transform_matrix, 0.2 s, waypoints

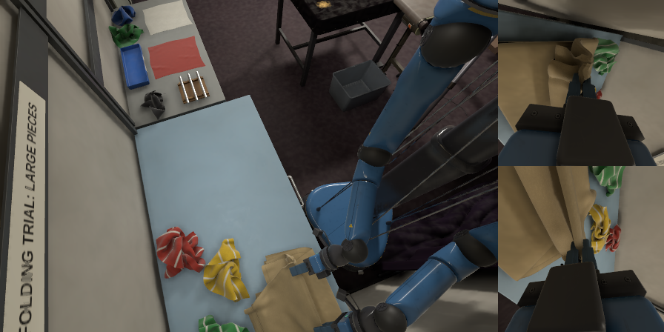R 585 -14 928, 72 -19 -67, 64 -17 75, 10. L 632 166 928, 72 -19 -67, 65 -18 74, 8. Base. Camera 689 -86 1826, -20 -35 -91, -82 57 -4
right matrix: 0.258 0.644 0.720 0.585 0.966 -0.169 -0.194 -0.014 -0.003 0.746 -0.666 0.928; gripper: 0.010
left matrix: 0.260 0.647 0.717 0.632 0.966 -0.178 -0.190 0.166 0.005 0.741 -0.671 0.928; gripper: 0.008
base: 0.000 0.000 0.000

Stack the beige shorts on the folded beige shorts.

right matrix: 0.259 0.620 0.740 0.565 0.966 -0.167 -0.198 -0.009 0.001 0.766 -0.642 0.909; gripper: 0.006
left matrix: 0.260 0.620 0.740 0.613 0.966 -0.169 -0.197 0.172 0.003 0.766 -0.643 0.909; gripper: 0.004
